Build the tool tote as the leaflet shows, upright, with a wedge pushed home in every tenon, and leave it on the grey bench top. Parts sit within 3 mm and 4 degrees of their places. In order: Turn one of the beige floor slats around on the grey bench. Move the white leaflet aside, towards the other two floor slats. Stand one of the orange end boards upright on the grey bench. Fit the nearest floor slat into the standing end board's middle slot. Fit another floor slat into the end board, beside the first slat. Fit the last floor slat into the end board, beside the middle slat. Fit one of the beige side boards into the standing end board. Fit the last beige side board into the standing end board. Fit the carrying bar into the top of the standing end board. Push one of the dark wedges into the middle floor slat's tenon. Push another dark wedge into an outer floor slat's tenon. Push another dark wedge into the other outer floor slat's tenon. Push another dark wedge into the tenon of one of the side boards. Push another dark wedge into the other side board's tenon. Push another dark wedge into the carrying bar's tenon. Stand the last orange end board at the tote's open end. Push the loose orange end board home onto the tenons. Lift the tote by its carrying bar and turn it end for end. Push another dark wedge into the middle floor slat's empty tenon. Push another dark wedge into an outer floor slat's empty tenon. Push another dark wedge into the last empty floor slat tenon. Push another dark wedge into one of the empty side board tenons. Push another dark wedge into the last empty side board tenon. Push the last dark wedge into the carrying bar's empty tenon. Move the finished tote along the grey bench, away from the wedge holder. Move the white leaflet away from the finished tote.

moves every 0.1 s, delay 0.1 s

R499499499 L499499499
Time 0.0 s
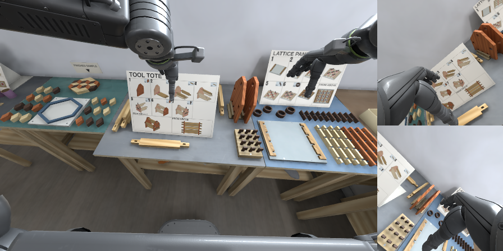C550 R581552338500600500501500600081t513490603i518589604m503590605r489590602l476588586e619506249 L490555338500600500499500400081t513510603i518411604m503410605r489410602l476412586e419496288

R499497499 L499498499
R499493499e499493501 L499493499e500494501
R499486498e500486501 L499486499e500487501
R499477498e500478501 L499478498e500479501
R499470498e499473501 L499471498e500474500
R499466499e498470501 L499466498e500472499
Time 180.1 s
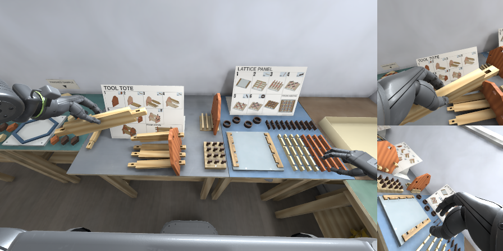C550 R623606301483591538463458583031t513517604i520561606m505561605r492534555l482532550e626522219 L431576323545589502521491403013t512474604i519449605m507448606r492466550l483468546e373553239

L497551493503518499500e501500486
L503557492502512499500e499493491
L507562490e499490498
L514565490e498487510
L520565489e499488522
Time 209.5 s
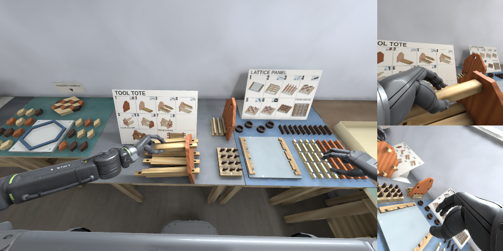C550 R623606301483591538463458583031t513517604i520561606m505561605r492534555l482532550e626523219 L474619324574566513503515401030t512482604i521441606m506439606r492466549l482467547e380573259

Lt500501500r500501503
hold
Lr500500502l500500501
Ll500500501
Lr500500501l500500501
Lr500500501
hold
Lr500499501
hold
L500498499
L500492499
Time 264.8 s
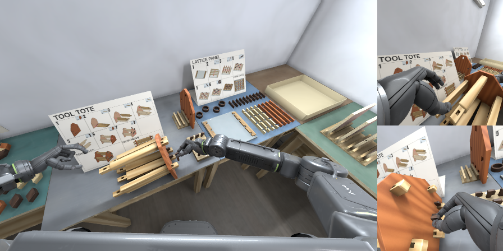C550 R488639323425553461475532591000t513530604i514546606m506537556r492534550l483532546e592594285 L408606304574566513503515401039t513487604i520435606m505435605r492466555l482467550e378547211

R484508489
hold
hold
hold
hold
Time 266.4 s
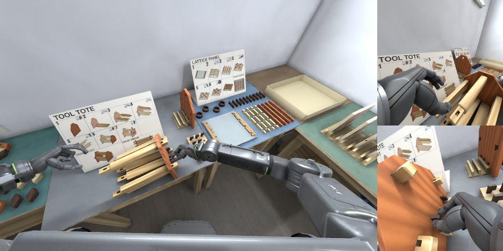C550 R483642322426553459473533591000t513530604i514545606m506537556r492534550l483532546e588596285 L408606304574566513503515401039t513487604i520435606m505435605r492466555l482467550e378547211

R502501496506499503500
R503502493511498505500
R504502491515498507500
R505503490518498508500
R505504490518498509500
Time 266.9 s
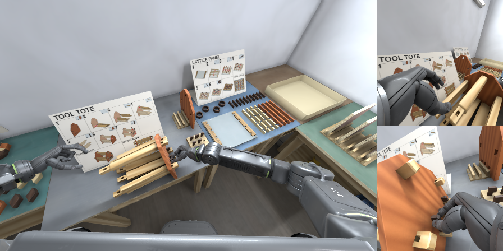C550 R484643321424554463471522593000t513530604i514546606m506537556r492534550l483532546e590598283 L408606304574566513503515401039t513487604i520435606m505435605r492466555l482467550e378547211

R504503492513498506500
R503502495
hold
R501500498501500501500
hold
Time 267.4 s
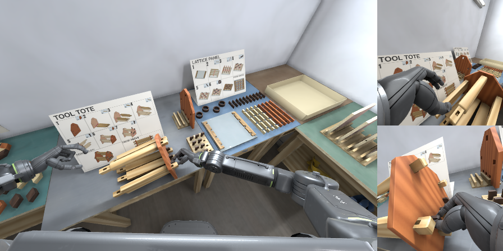C550 R485644319421553470468504594000t513530604i514546606m506537556r492534550l483532546e592601277 L408606304574566513503515401039t513487604i520435606m505435605r492466555l482467550e378547211

hold
hold
R500500499500500499500t500505499m499500505r500499505l500500504
Rt500511496i502487495m500500503r500500503l500501502
R500500499501499498500t501516494i503482492m500500499r500501499l500501500
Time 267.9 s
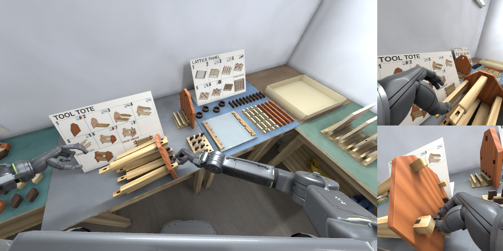C550 R485644319421553470468504595000t513530604i514546606m505537557r492534551l483532547e592601277 L408606304574566513503515401039t513487604i520435606m505435605r492466555l482467550e378547211

R500500499501499498500i503483493m500500497r500500498
R500500499501499498500r500500498l500500498
R499500498501500498500t502515494m500500497r500500498l500500498
R499500498501500498500
R499500498500500497500t502517494i502482492r500500498l500501498
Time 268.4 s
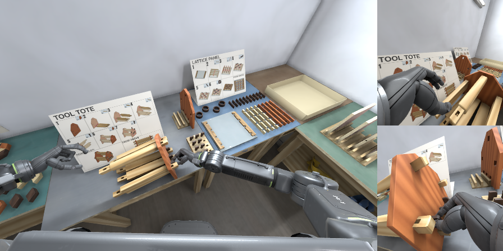C550 R484644319422556470467504594000t513531604i515545606m505537556r492534550l482533546e591601277 L408606304574566513503515401039t513487604i520435606m505435605r492466555l482467550e378547211

R500502499t503520492i503479490m500501498r500500498
R500505499t503523490i504476487l500501498
R501508499t504525488i505473485r500501499
R501510499t504524489i505475487m500500499r499501499l500501499
R502513499500500502500t504526488i505474486
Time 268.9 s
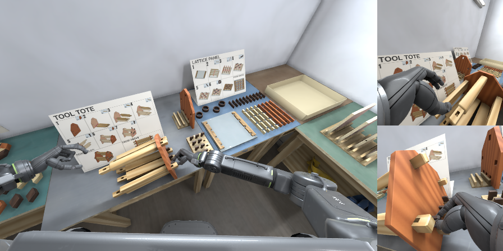C550 R484646319424557470467505594000t513531604i514544606m505538553r492535548l482534543e591602277 L408606304574566513503515401039t513487604i520435606m505435605r492466555l482467550e378547211

R503515500499500503500t504529486i506472484r500501499
R503514500t504531483i507469481r500501499
R502508500
hold
hold
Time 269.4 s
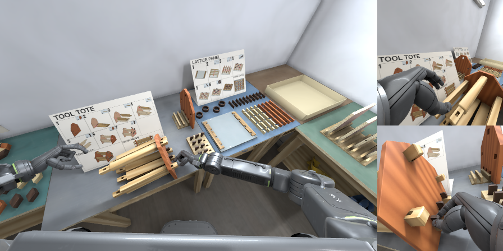C550 R485650319422555470467505594000t514531604i514544606m505538552r492536547l482535543e590601279 L408606304574566513503515401039t513487604i520435606m505435605r492466555l482467550e378547211

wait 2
Rt501516494i503483493
Rt500499500i500499500
Ri500501500
Rt500499500i500501500
Rt500499500i500502500
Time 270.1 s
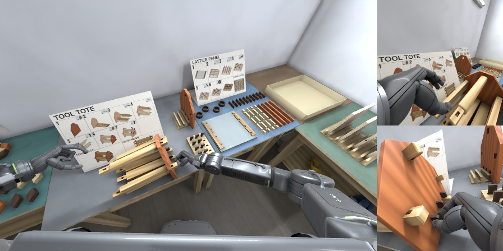C550 R485650319422555470467505594000t514529604i514546606m505538552r491536547l482535543e590601279 L408606304574566513503515401039t513487604i520435606m505435605r492466555l482467550e378547212

Rt500498499i499505500
Rt499493500i498511499m500499504r500499503l500498502
Rt499493500i498513498m500500505l500499502
Rt499496500i498513496m500500505r500498506l501498505
Rt500501500i500506499m500500504l500500503
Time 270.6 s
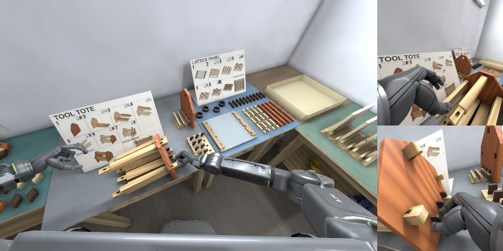C550 R485650319422555470467505594009t513523604i513552606m505537556r492535549l481534544e590601279 L408606304574566513503515401039t513487604i520435606m505435605r492466555l482467550e378547211

R504496501i500499501m500500503r500500503l500500502
R509490502t500502500i501495502r500500502l500500501
R516483504i500495501m500500502r500500502l500500501
R521477504
R526471505m500500502l500500501
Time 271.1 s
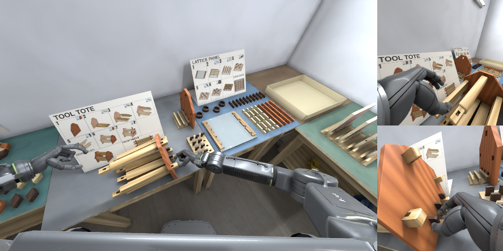C550 R487648320422555470467505594009t513524604i513555606m506537560r492534554l482533548e592599279 L408606304574566513503515401039t513487604i520435606m505435605r492466555l482467550e378547211

R532463504r500500501
R537456503500501501500l501500501
R541451502
R543448503e539446500
R545448504500501501500l500500501e537434503
